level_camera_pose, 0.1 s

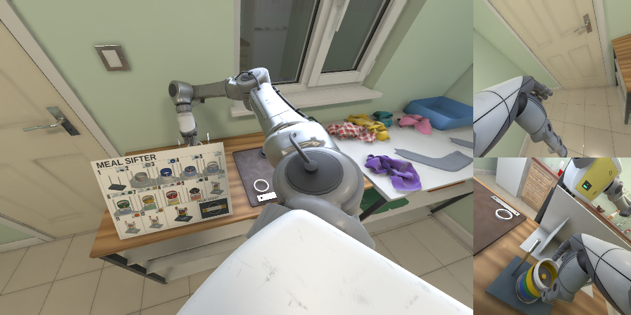R -189 474 552, 0 100 0, 25 0 -97, 42, tips 12 11 134, 16 90 135, 7 49 68, -11 47 60. L -620 254 -161, 0 100 0, 78 0 -62, 104, tips 9 10 133, 25 -112 135, 6 -113 135, -11 -113 131. Base. Head -51 45. Camera 626, 0 71 70, 100 0 0
R453619388500600500525500403042t500500500i500500500m500500500r500500500 L345563210500600500578500438104t500500500i500500500m500500500r500500500 B500500500 E500500

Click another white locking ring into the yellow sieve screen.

R453620388500600500525500403026t500513499i501487499m500500501 E501500
